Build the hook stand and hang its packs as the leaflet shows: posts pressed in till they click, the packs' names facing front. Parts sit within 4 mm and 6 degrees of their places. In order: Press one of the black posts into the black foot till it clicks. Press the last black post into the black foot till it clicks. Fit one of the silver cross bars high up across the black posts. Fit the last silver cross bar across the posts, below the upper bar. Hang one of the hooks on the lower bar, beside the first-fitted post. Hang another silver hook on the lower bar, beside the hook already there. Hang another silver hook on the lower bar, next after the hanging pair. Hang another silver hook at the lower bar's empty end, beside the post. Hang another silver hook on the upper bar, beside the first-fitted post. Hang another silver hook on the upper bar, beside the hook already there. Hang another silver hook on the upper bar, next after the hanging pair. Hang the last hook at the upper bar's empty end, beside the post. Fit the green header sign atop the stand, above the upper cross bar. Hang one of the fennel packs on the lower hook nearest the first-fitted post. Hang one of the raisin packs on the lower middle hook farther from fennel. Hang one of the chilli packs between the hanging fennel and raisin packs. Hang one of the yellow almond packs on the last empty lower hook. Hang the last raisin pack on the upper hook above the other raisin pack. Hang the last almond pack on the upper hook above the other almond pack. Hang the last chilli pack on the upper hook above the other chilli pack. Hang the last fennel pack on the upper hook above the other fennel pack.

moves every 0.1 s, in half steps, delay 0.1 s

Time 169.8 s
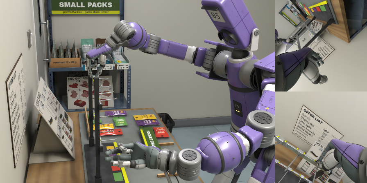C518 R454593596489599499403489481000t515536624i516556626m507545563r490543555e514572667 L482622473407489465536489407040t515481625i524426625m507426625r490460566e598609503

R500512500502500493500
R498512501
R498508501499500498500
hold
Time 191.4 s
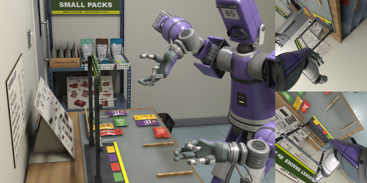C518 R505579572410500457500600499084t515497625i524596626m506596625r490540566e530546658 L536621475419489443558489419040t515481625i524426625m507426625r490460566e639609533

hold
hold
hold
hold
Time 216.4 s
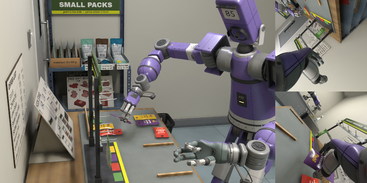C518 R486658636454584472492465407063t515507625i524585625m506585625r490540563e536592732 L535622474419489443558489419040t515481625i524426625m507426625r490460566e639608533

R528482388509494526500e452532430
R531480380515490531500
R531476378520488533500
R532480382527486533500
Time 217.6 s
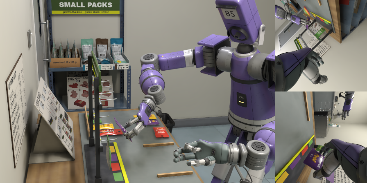C518 R488650583417553483521500402063t515507625i524585625m506585625r490540563e516602686 L535622474419489443558489419040t515481625i524426625m507426625r490460566e639609533

R498500501
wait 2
R498500501501500502500
R489502498502500506500
R479506495501502510500
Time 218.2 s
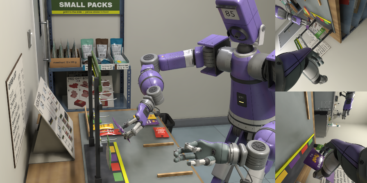C518 R487650583417552482521500402063t515507625i524585625m506585625r490540563e516603686 L535622474419489443558489419040t515481625i524426625m507426625r490460566e639609533

R472512493499502515500
R468514494495500521500
R463516492493500528500
R461516491494500530500
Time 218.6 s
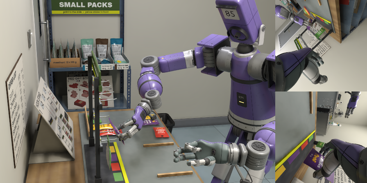C518 R481651582411543483520502402063t515507625i524585625m506585625r490540563e517606685 L535622474419489443558489419040t515481625i524426625m507426625r490460566e639609533

R462516490494500532500
R466514493494500530500
R475512496495500521500
R484508497497500514500
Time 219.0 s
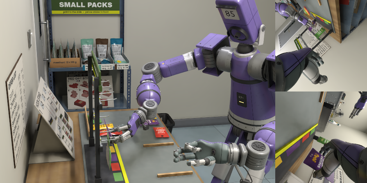C518 R473654580404523482519502402063t515507625i524585625m506585625r490540563e519614682 L535622474419489443558489419040t515481625i524426625m507426625r490460566e639609533

hold
R498502501
R500502500
hold
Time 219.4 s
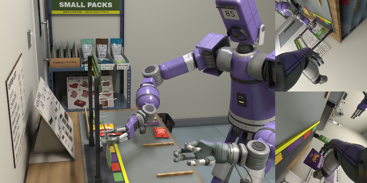C518 R471655580403517481519501402063t515507625i524585625m506585625r490540563e520616681 L535622474419489443558489419040t515481625i524426625m507426625r490460566e639608533

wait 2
Rt500502500i500499500m500499500
Rt501500500i500500501m500499500
Rt500499500i500501500m500501500
Rt500498500i500502500m500502500
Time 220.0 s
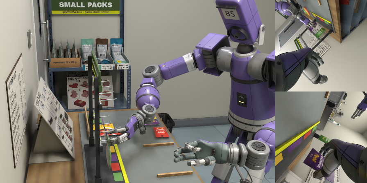C518 R471655580403517481519501402064t516506625i524586626m506585625r490540563e520616681 L535622474419489443558489419040t515481625i524426625m507426625r490460566e639609533

Rt500497500i500503499m500503500
Rt500497500i500504500m500504500
Rt500496500i500506500m500506500r500500501
Ri500504500r500500502
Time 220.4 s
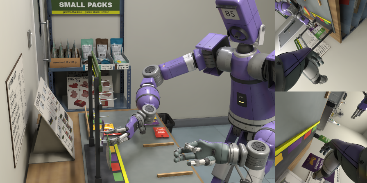C518 R471655580403517481519501402071t516503625i524590625m506589625r490540563e520616681 L535622474419489443558489419040t515481625i524426625m507426625r490460566e639609533

Rr500500502
hold
R518496504r500500501
R553492511e499494515
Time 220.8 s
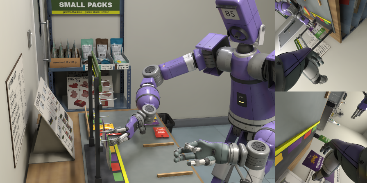C518 R471655580403517482519501402076t515501625i524593625m506593625r490540565e520616681 L535622474419489443558489419040t515481625i524426625m507426625r490460566e639609533

R575486526504490501500e496484537
R576478547512476504500e495466570
R558476566519458506500
R529474575526444508500
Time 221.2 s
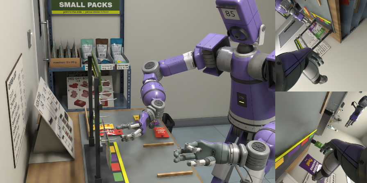C518 R486651586406517471530507405077t515501625i524593625m506593625r490540566e519613689 L535622474419489443558489419040t515481625i524426625m507426625r490460566e639609533

R505478579532434508500
R493480577535434509500
R489482576538432510500
R487486571538434510500
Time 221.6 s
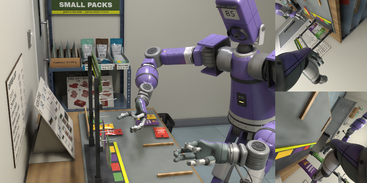C518 R489647601426522436567530432077t515501625i524593625m506593625r490540566e522598711 L535622474419489443558489419040t515481625i524426625m507426625r490460566e639608533

R484490567539436509500
R481496564542438510500
R475498562545440512500
R474500558545440514500
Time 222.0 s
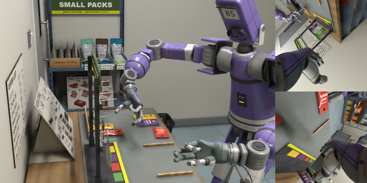C518 R487646614458539418585548480077t515501625i524593625m506593625r490540566e524588715 L535622474419489443558489419040t515481625i524426625m507426625r490460566e639608533

R472504552546440515500
R471506549546442515500
R467510546547442517500
R467514544547442517500
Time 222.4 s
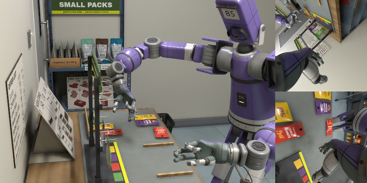C518 R483647625488562422577555532077t515501625i524593625m506593625r490540566e519584706 L535622474419489443558489419040t515481625i524426625m507426625r490460566e639608533

R465516540549442519500
R466520536548442521500
R465524532548442521500
R463528532548442521500
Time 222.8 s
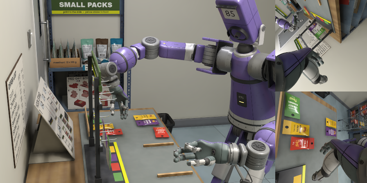C518 R477652634507584445547546576077t515501625i524593625m506593625r490540566e516581691 L535622474419489443558489419040t515481625i524426625m507426625r490460566e639608533

R460530529548444521500
R459532527547444524500
R460542525547444524500e500524447
R463556522544448522500e501542455
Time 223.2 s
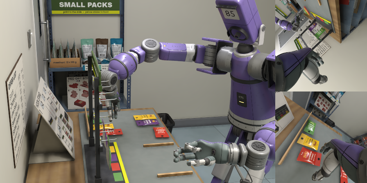C518 R469659642509598480505520598077t515501625i524593625m506593625r490540566e515582676 L535622474419489443558489419040t515481625i524426625m507426625r490460566e639608533

R469566515534460518500
R482570509520476510500
R492554503
R498528501
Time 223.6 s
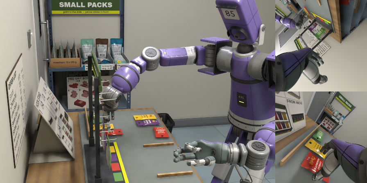C518 R464673645503600502480499598077t515501625i524593625m506593625r490540566e515591668 L535622474419489443558489419040t515481625i524426625m507426625r490460566e639608533

hold
hold
R501500502501500502500
hold
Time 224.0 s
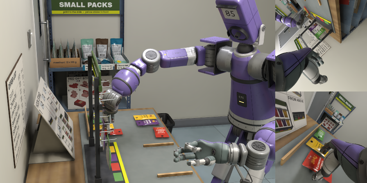C518 R464675645502600502480499598077t515501625i524593625m506593625r490540566e515593667 L535622474419489443558489419040t515481625i524426625m507426625r490460566e639608533

hold
hold
hold
hold
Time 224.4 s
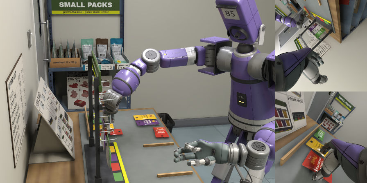C518 R464675645502600502480498598077t515501625i524593625m506593625r490540566e515593667 L535622474419489443558489419040t515481625i524426625m507426625r490460566e639608533

R492496526506500500500t500502500i500496500m500496500e499506515
R486492550511500502500t500503500e497508527
R484500550511500502500
R493508534510500503500t499501500
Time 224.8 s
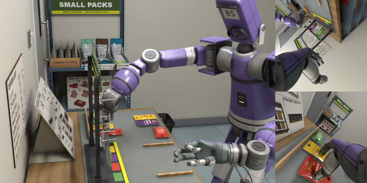C518 R462674652501600507480493598071t516503625i524589625m506589625r490540566e515594670 L535622474419489443558489419040t515481625i524426625m507426625r490460566e639608533

R518510519i500499500r500500499
R540508516t499500500r500500501
R550506514t499502500m500499500r500500499
R552506513
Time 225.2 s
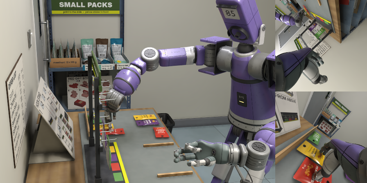C518 R467674656500600509480491598072t516501625i524588625m506589625r490540566e515593675 L535622474419489443558489419040t515481625i524426625m507426625r490460566e639608533

R549504512r500500498
R545504507t499502500
R536500487497500497500t498503500m500501500r500500501
R525494468492500496500t498503500
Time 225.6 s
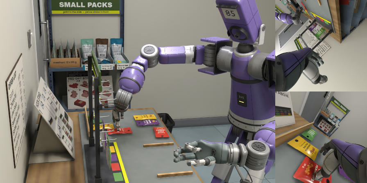C518 R476674658500600509480491598070t516503624i524588625m506588625r490540564e515590682 L535622474419489443558489419040t515481625i524426625m507426625r490460566e639608533

R515498454490500497500
R512504455490500497500
R508506474493500498500
Rt500499500i500501500
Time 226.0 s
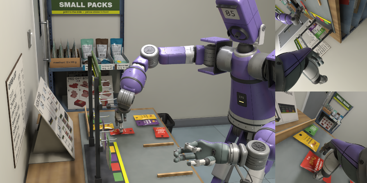C518 R479675649502600502480498598068t515505624i524588625m506589625r490540566e514590680 L535622474419489443558489419040t515481625i524426625m507426625r490460566e639608533

hold
R500498500
hold
hold
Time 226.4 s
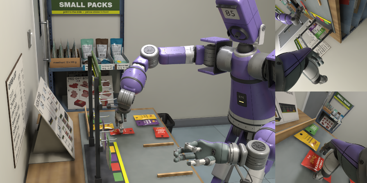C518 R479674648502600502480499598069t515505624i524589625m506589625r490540566e515590679 L535622474419489443558489419040t515481625i524426625m507426625r490460566e639608533

hold
R496520499
R493534498
R496528499
hold
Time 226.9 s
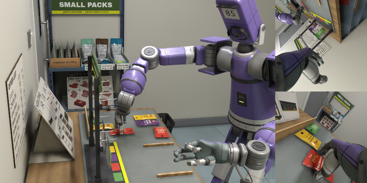C518 R479678648502600502480499598069t515505624i524589625m506589625r490540566e515592678 L535622474419489443558489419040t515481625i524426625m507426625r490460566e639608533

Rt501500500
R500504500
Rt501501500
hold
Rt501503500i500496500m500497500
R500504500502500499500t501505500i500494500m500495500
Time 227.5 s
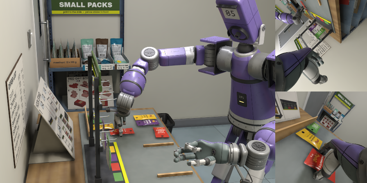C518 R478679648502600501480499598070t514504624i524589625m506589625r490540566e515593678 L535622474419489443558489419040t515481625i524426625m507426625r490460566e639608533

hold
Rt501506500i500494500m500495500
Rt501501500i500499500m500495500
Rm500495500
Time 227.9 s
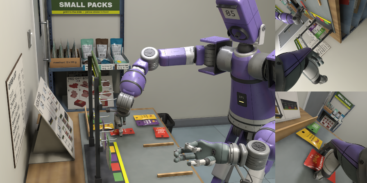C518 R479679648502600502480499598064t514505624i524583625m506584625r490540566e515593677 L535622474419489443558489419040t515481625i524426625m507426625r490460566e639608533

Rt501506500i499498500m500499500
Rt501510500i499497500m500499499r500500497
hold
Ri500496500m500497500r500500497
Rr500500497
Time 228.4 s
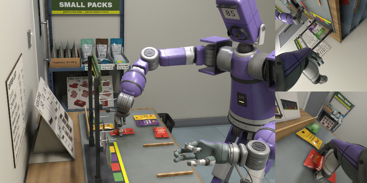C518 R479679648502600502480499598063t514506624i523583625m506584625r490540563e515593677 L535622474419489443558489419040t515481625i524426625m507426625r490460566e639608533

hold
Rr500500497
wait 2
R499492503t500508501i500497500r500501499
R500476500t500507501m500498500
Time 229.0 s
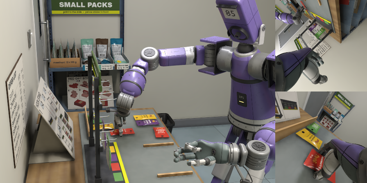C518 R479679648502600502480499598063t515506624i524583625m506583625r490540559e515593677 L535622474419489443558489419040t515481625i524426625m507426625r490460566e639608533

R499456498497502499500t500504500i500498500m500499500r500501501
R502444493494506496500r500500503
R502452482488516491500
R504470471480526486500i500498500r500499503
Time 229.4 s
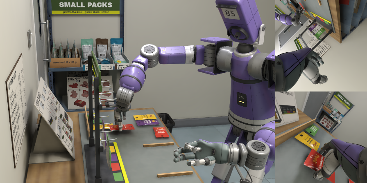C518 R479671648503600500482501598063t514506624i524583625m507584626r490541560e514589680 L535622474419489443558489419040t515481625i524426625m507426625r490460566e639608533

R505486466474532482500
R504496464474534480500
R504502464474534482500
R506502464473534484500
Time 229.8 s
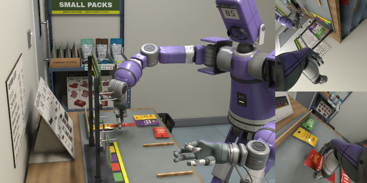C518 R480667640513598482504518598063t514506624i524583625m507584626r490540563e514589679 L535622474419489443558489419040t515481625i524426625m507426625r490460566e639608533

R507502466476532485500
R508500469478530485500
R508500469478530485500
R506500470478532485500
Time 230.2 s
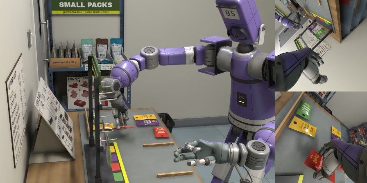C518 R481667632517591462529533590063t514506624i524583625m507584626r490540563e515592679 L535622474419489443558489419040t515481625i524426625m507426625r490460566e639608533

R506502470478530487500
R506500470479528488500e499506509
R509500471481528488500
R507498472481528488500
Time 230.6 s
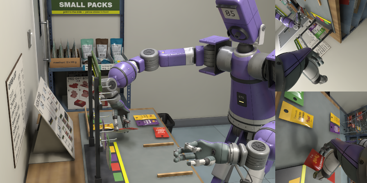C518 R483667625515582444551542575063t514506624i524583625m507584626r490540563e515594680 L535622474419489443558489419040t515481625i524426625m507426625r490460566e639608533

R507500472481528488500
R510500473483528489500
R510500473483526489500
R510498473483526489500
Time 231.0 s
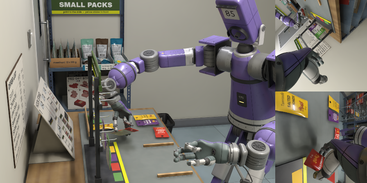C518 R484666618508573432569545557063t514506624i524583625m507584626r490540563e515597683 L535622474419489443558489419040t515481625i524426625m507426625r490460566e639608533

R510500473483526489500
R509498471484528491500
R510498473484528491500
R510496473484526491500
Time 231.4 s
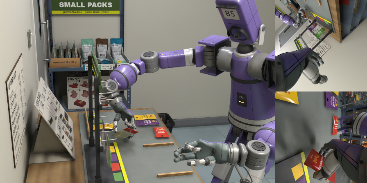C518 R485666612499564423581545536063t514506624i524583625m507584626r490540563e516599687 L535622474419489443558489419040t515481625i524426625m507426625r490460566e639608533

R510498473486526490500
R511498473486526490500
R511498473486526490500
R510496473486528490500
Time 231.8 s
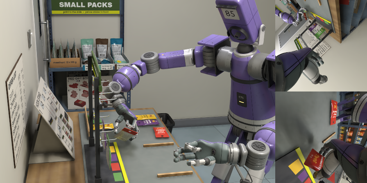C518 R487665606487556418589542515063t514506624i524583625m507584626r490540563e517601692 L535622474419489443558489419040t515481625i524426625m507426625r490460566e639608533

R511496473488528490500
R511494473488528490500
R511496473488526491500
R511494473488526491500
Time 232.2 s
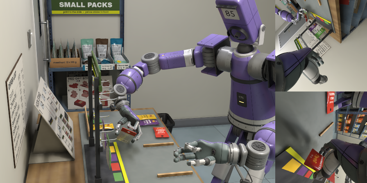C518 R489664600474550417593536492063t514506624i524583625m507584626r490540563e518603695 L535622474419489443558489419040t515481625i524426625m507426625r490460566e639608533

R511494473488526491500
R511494473488526491500
R511494473491526493500
R511494473493526492500
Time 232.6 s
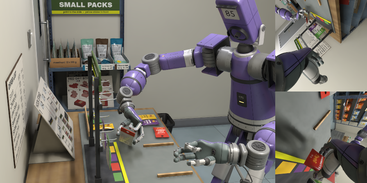C518 R490662594461545420592529472063t514506624i524583625m507584626r490540563e519604698 L535622474419489443558489419040t515481625i524426625m507426625r490460566e639608533

R511492473493526492500
R512492474491524493500
R512492474491524493500
R513492476493524492500
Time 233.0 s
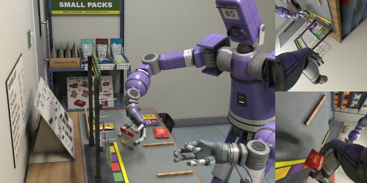C518 R492661589449544426586522454063t514506624i524583625m507584626r490540563e519604698 L535622474419489443558489419040t515481625i524426625m507426625r490460566e639608533

R510490475495524491500
R510490475495524491500
R513488470495526491500
R517486464494530489500
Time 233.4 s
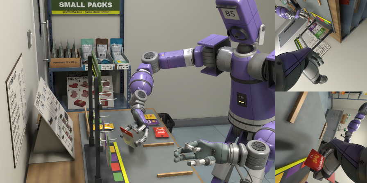C518 R494659584439544434577514438063t514506624i524583625m507584626r490540563e517601695 L535622474419489443558489419040t515481625i524426625m507426625r490460566e639608533

R519480459495538487500e487442434
R519478457496546484500
R519476457498546484500
R516478462499540485500
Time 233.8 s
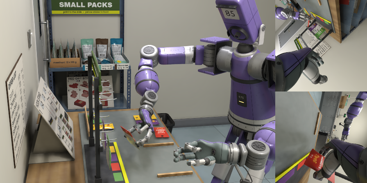C518 R497655576428548450559505419063t514506624i524583625m507584626r490540563e515590682 L535622474419489443558489419040t515481625i524426625m507426625r490460566e639608533

R516476467502536487500
R515478471502532487500
R509480471501530491500e511472441
R496484472500526494500
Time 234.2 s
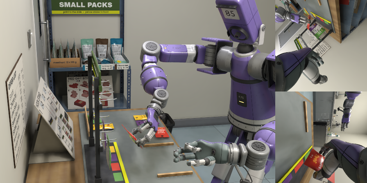C518 R500651570422556471535500406063t514506624i524583625m507584626r490540563e515583668 L535622474419489443558489419040t515481625i524426625m507426625r490460566e639608533

R476492475498518501500
R461500480496510508500
R461506486498504511500
R471506491499502509500
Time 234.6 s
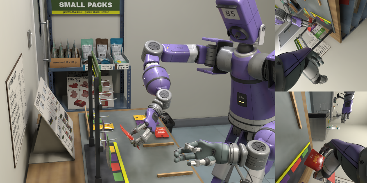C518 R495649565419556482521499402063t514506624i524583625m507584626r490540563e517582660 L535622474419489443558489419040t515481625i524426625m507426625r490460566e639608533

R484502497
hold
hold
hold
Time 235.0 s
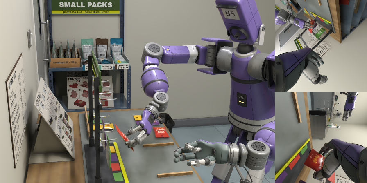C518 R491650564417552482521499402063t514506624i524583625m507584626r490540563e517584659 L535622474419489443558489419040t515481625i524426625m507426625r490460566e639608533

hold
R487504498498500505500
R475508496495500510500
R471512496493500515500
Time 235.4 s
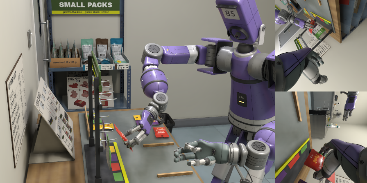C518 R490650564415550482521499402063t514506624i524583625m507584626r490540563e517585659 L535622474419489443558489419040t515481625i524426625m507426625r490460566e639608533

R468514494493500522500e503530490
R463518492495500527500
R461516491494500530500
R461518491494500530500
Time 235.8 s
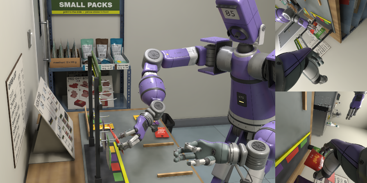C518 R482653562408535480521498402063t514506624i524583625m507584626r490540563e517591658 L535622474419489443558489419040t515481625i524426625m507426625r490460566e639608533

R464514494493500528500
R475510494495500521500
R486508497497500514500
R493504498
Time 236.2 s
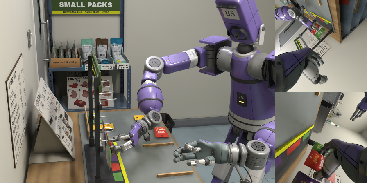C518 R475655561404518479521498402063t514506624i524583625m507584626r490540563e519599655 L535622474419489443558489419040t515481625i524426625m507426625r490460566e639608533

hold
R500500500
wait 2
Rt500502500i500499500m500499500
Rt499500500i500499500m500499500
Rt500499500i500501500m500501500
Rt500498500i500502500m500502500
